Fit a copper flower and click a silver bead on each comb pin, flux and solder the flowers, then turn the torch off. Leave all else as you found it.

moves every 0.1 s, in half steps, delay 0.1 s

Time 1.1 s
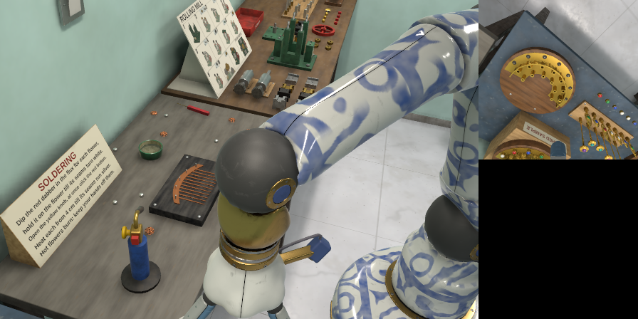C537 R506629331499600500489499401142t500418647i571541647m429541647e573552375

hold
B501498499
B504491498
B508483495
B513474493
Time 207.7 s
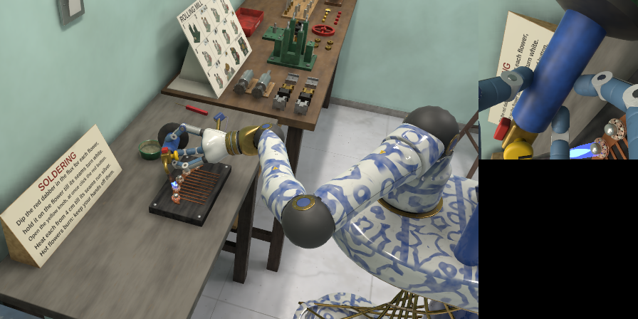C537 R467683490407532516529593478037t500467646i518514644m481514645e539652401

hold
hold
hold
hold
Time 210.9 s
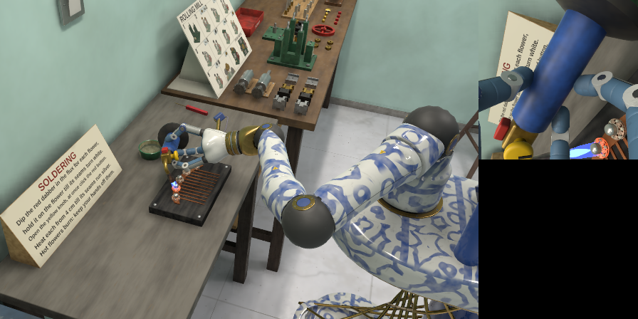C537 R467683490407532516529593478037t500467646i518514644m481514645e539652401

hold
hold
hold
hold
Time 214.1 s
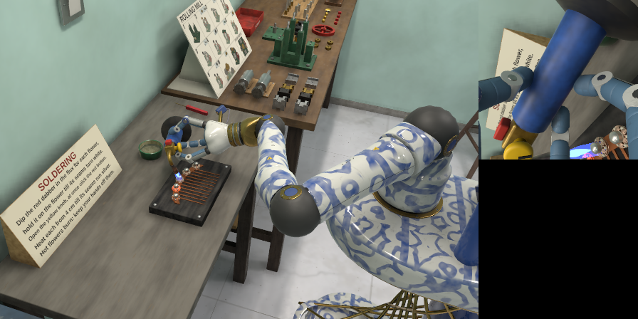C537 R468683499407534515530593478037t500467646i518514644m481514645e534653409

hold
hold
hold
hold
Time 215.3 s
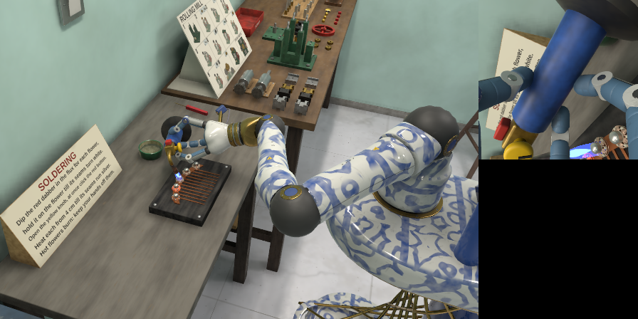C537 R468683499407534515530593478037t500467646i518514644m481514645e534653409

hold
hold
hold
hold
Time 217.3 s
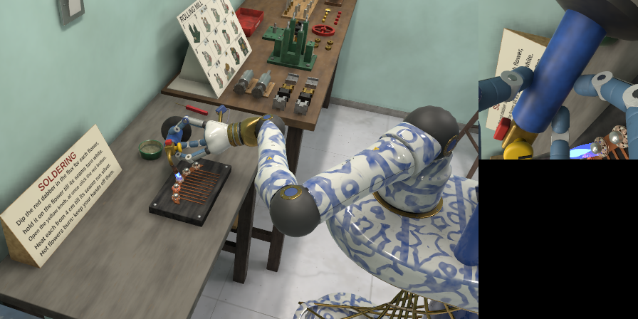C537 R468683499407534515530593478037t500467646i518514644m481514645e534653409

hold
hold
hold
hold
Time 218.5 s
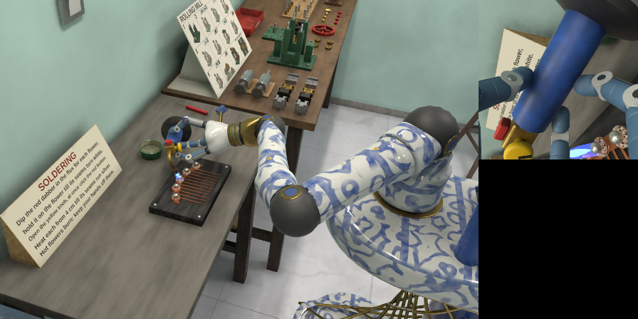C537 R468683499407534515530593478037t500467646i518514644m481514645e534653409

hold
hold
hold
hold
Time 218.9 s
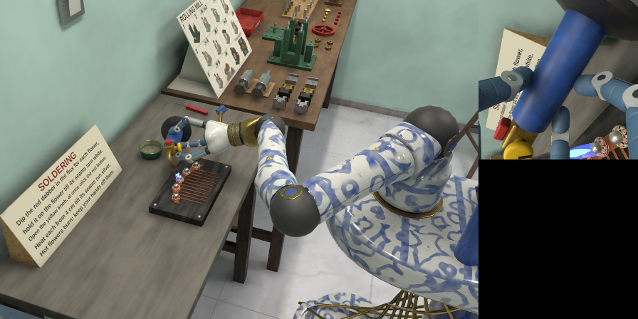C537 R468683499407534515530593478037t500467646i518514644m481514645e534653409

hold
hold
hold
hold
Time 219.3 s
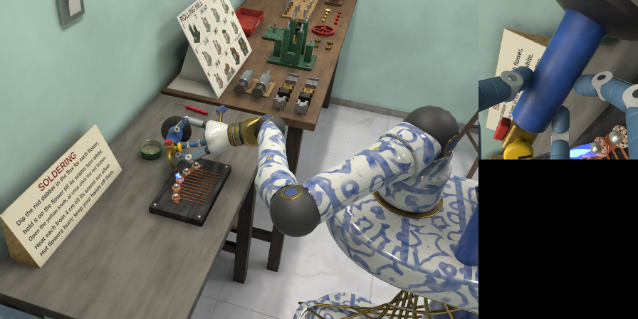C537 R468683499407534515530593478037t500467646i518514644m481514645e534653409

hold
hold
hold
hold
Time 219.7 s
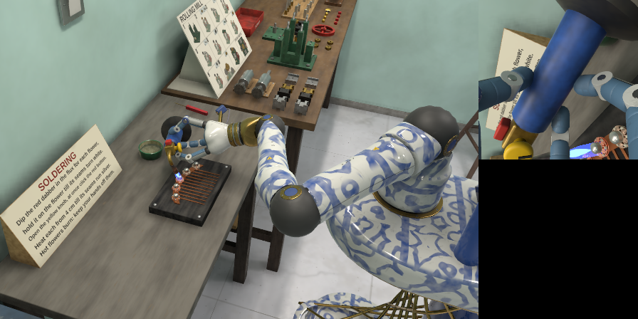C537 R468683499407534515530593478037t500467646i518514644m481514645e534653409

hold
hold
hold
hold
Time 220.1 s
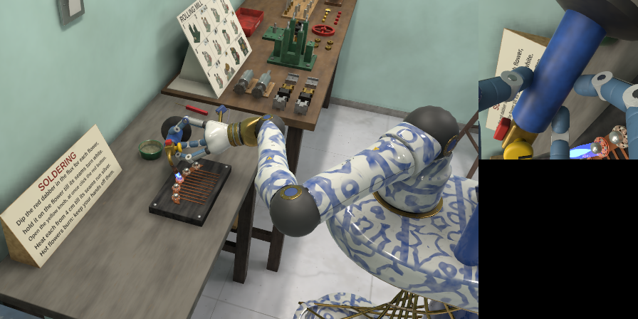C537 R468683499407534515530593478037t500467646i518514644m481514645e534653409

hold
hold
hold
hold
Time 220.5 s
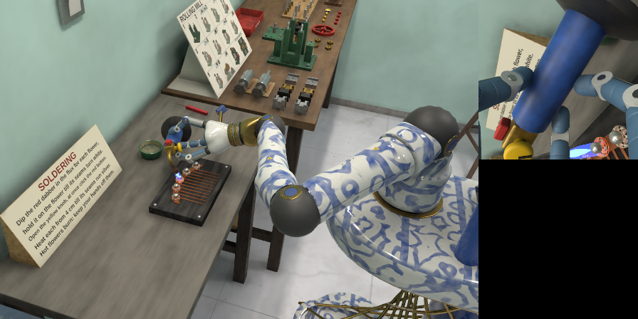C537 R468683499407534515530593478037t500467646i518514644m481514645e534653409

hold
hold
hold
hold
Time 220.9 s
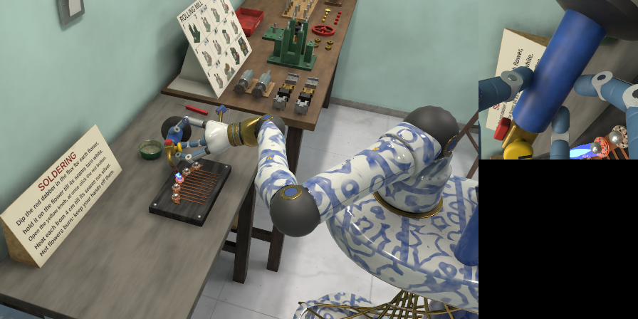C537 R468683499407534515530593478037t500467646i518514644m481514645e534653409

hold
hold
hold
hold
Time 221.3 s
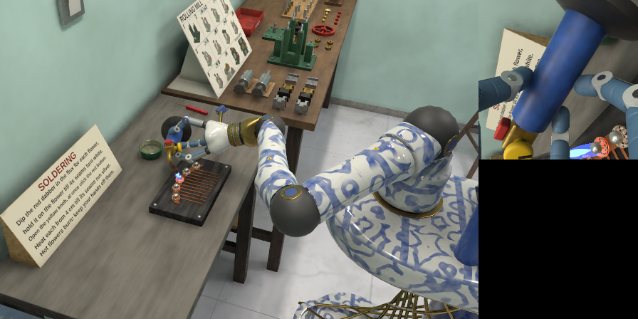C537 R468683499407534515530593478037t500467646i518514644m481514645e534653409

hold
hold
hold
hold
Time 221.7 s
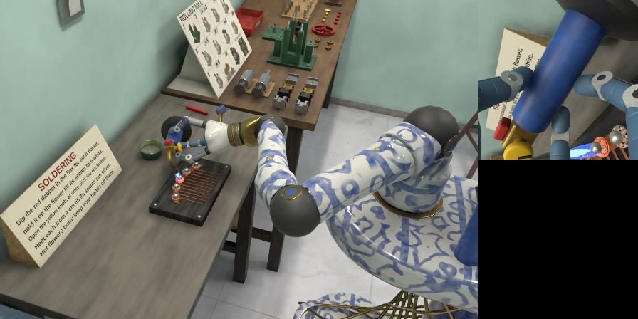C537 R468683499407534515530593478037t500467646i518514644m481514645e534653409

hold
hold
hold
hold
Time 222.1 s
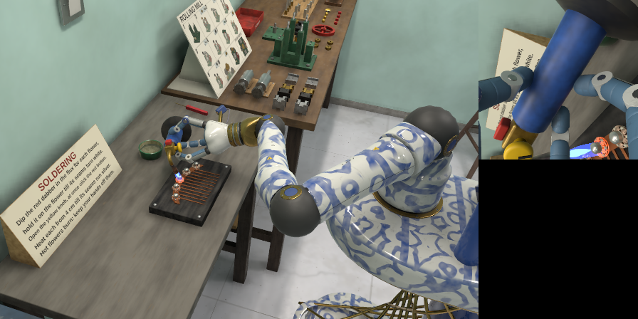C537 R468683499407534515530593478037t500467646i518514644m481514645e534653409

hold
hold
hold
hold
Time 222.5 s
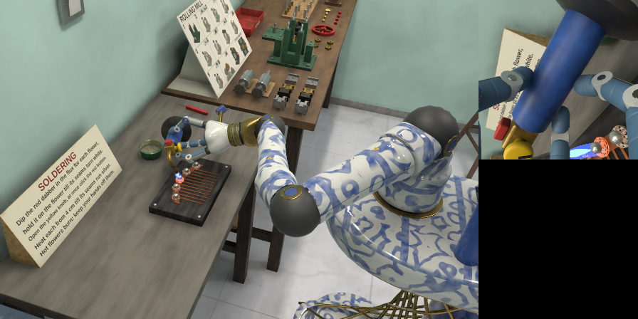C537 R468683499407534515530593478037t500467646i518514644m481514645e534653409

hold
hold
hold
R503498503
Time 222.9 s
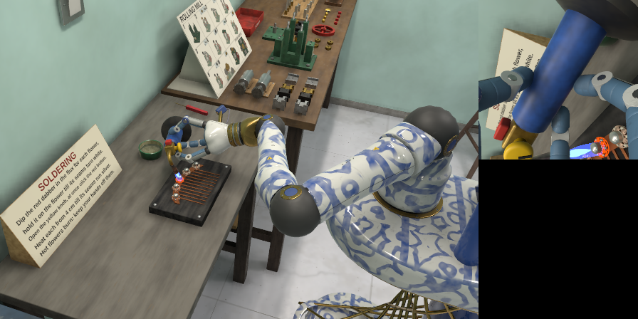C537 R468683499407534515530593478037t500467646i518514644m481514645e534653409

R508498516
R515498531
R519498536501502502500e481492531
R520498533e479478531
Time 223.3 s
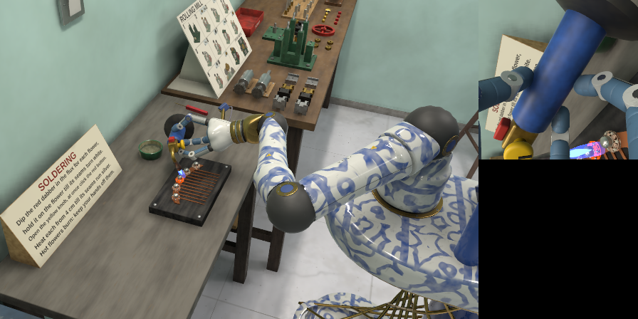C537 R471683504407533516529593478037t500467646i518514644m481514645e531653413

R511496520e484478521
hold
hold
hold
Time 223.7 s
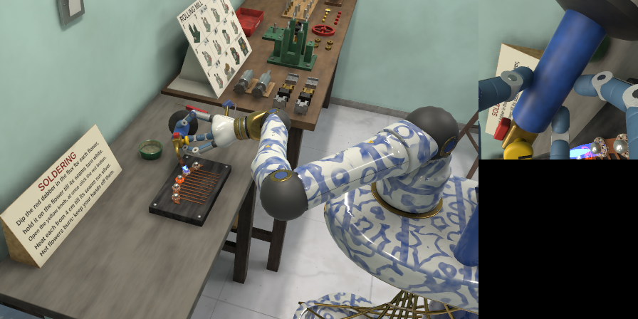C537 R472683507407533516529593478037t500467646i518514644m481514645e529650416

hold
hold
R503498500
hold
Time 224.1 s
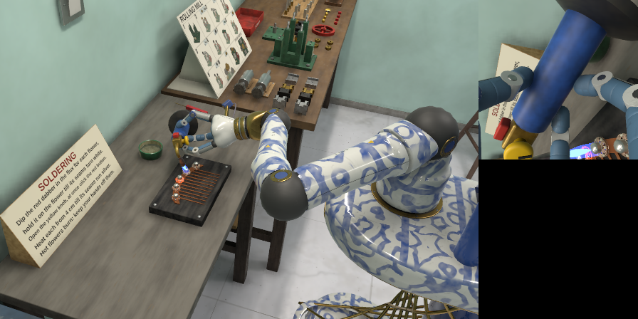C537 R472683507407533516529593478037t500467646i518514644m481514645e529650416

hold
R500498500
hold
hold
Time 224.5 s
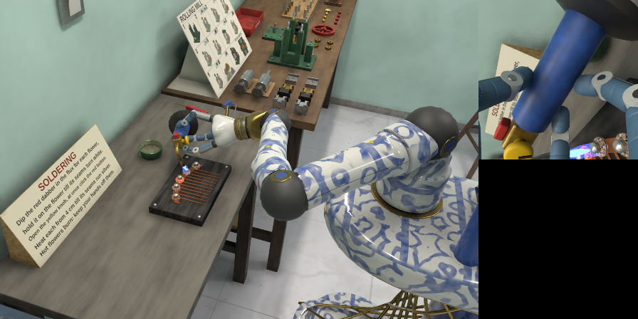C537 R472683507407533516529593478037t500467646i518514644m481514645e529650416

hold
hold
hold
hold
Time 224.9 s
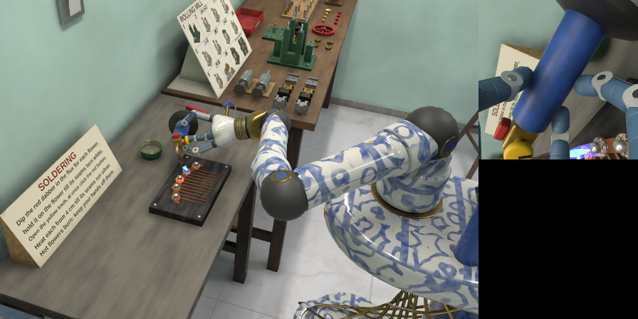C537 R472683507407533516529593478037t500467646i518514644m481514645e529650416

hold
hold
hold
hold
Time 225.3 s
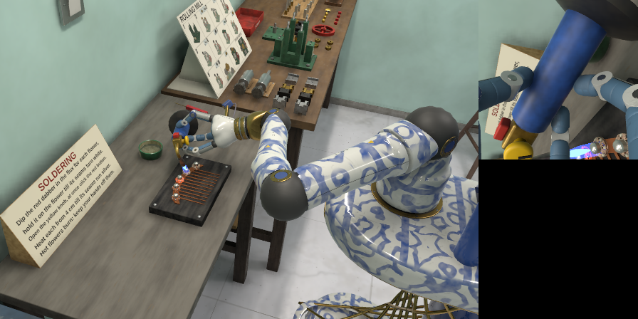C537 R472683507407533516529593478037t500467646i518514644m481514645e529650416

hold
hold
hold
hold
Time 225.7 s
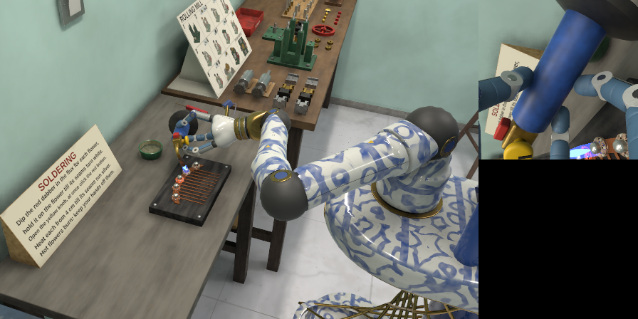C537 R472683507407533516529593478037t500467646i518514644m481514645e529650416

hold
hold
hold
hold
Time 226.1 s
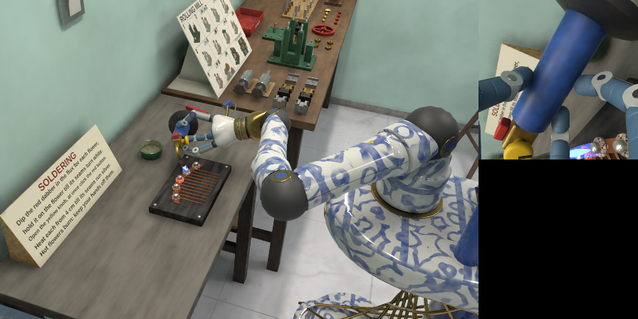C537 R472683507407533516529593478037t500467646i518514644m481514645e529650416

hold
hold
hold
hold
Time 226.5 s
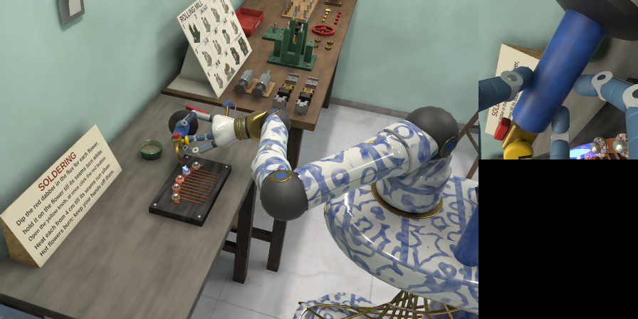C537 R472683507407533516529593478037t500467646i518514644m481514645e529650416

hold
hold
hold
hold
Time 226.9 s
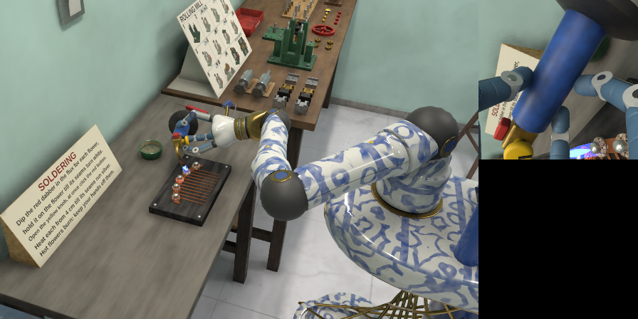C537 R472683507407533516529593478037t500467646i518514644m481514645e529650416

hold
hold
hold
hold
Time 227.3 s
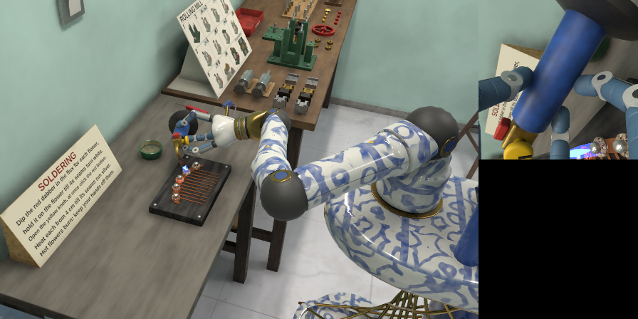C537 R472683507407533516529593478037t500467646i518514644m481514645e529650416

hold
hold
hold
hold
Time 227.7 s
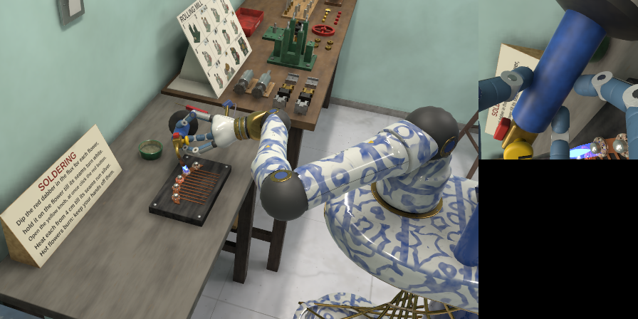C537 R472683507407533516529593478037t500467646i518514644m481514645e529650416

hold
hold
hold
hold
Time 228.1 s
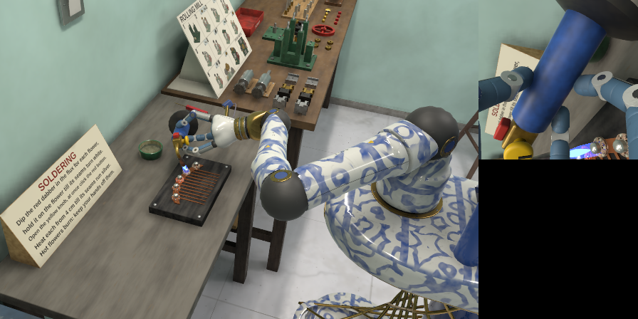C537 R472683507407533516529593478037t500467646i518514644m481514645e529650416

hold
hold
hold
hold
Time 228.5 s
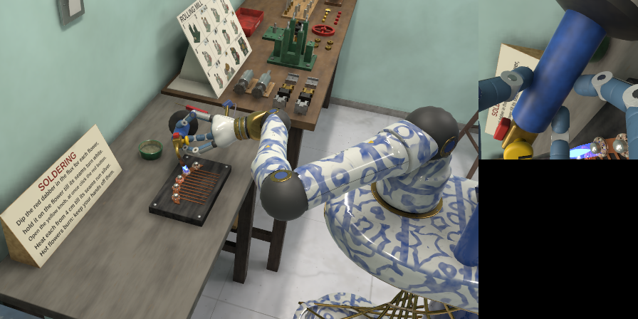C537 R472683507407533516529593478037t500467646i518514644m481514645e529650416

hold
hold
hold
hold
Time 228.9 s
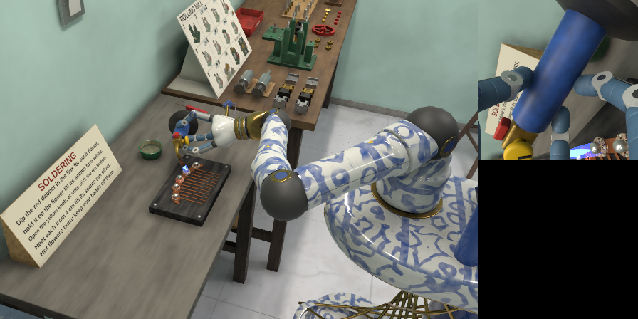C537 R472683507407533516529593478037t500467646i518514644m481514645e529650416

hold
hold
hold
hold
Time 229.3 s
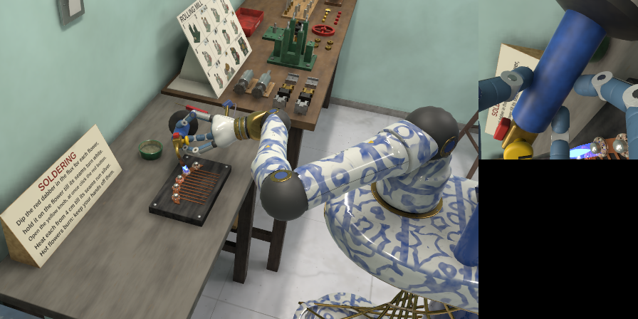C537 R472683507407533516529593478037t500467646i518514644m481514645e529650416

hold
hold
hold
hold
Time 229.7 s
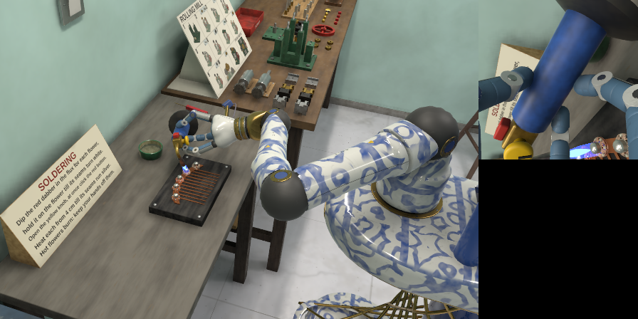C537 R472683507407533516529593478037t500467646i518514644m481514645e529650416

hold
hold
hold
hold
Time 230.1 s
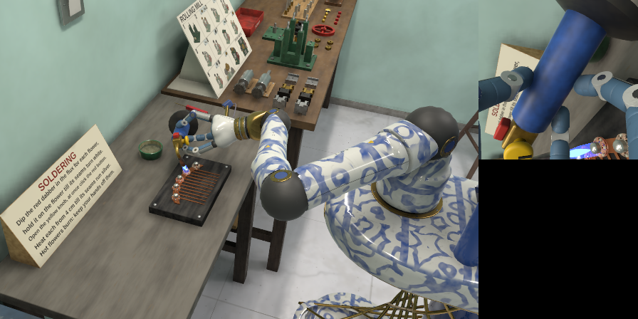C537 R472683507407533516529593478037t500467646i518514644m481514645e529650416

hold
hold
hold
hold
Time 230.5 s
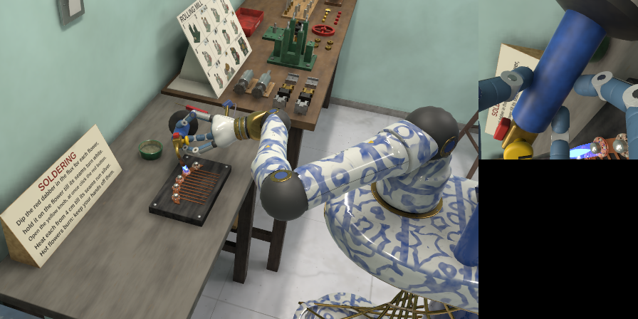C537 R472683507407533516529593478037t500467646i518514644m481514645e529650416

hold
hold
hold
hold
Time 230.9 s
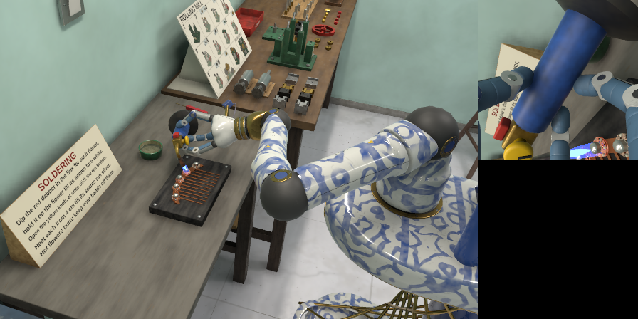C537 R472683507407533516529593478037t500467646i518514644m481514645e529650416

hold
hold
hold
hold
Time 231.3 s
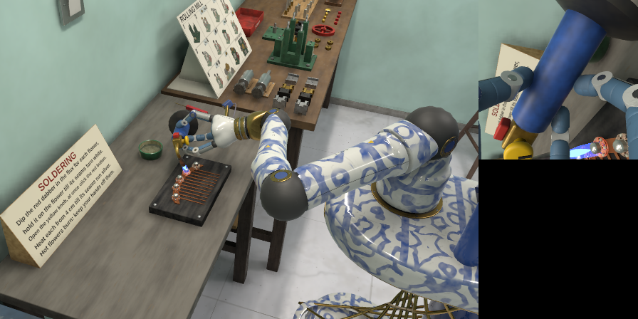C537 R472683507407533516529593478037t500467646i518514644m481514645e529650416

hold
hold
hold
hold
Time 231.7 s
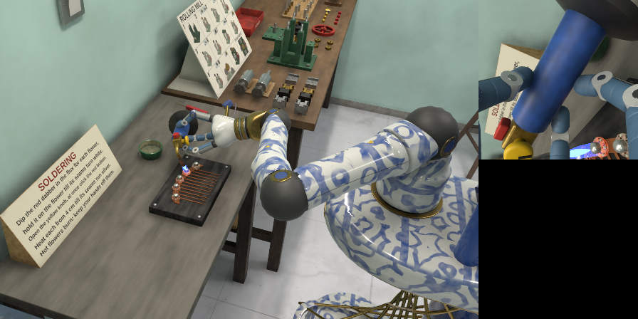C537 R472683507407533516529593478037t500467646i518514644m481514645e529650416

hold
hold
hold
hold
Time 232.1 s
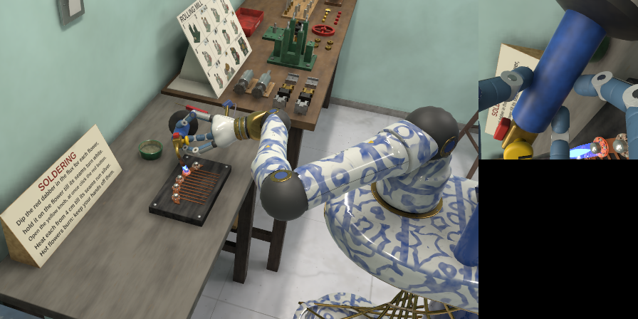C537 R472683507407533516529593478037t500467646i518514644m481514645e529650416

hold
hold
hold
hold
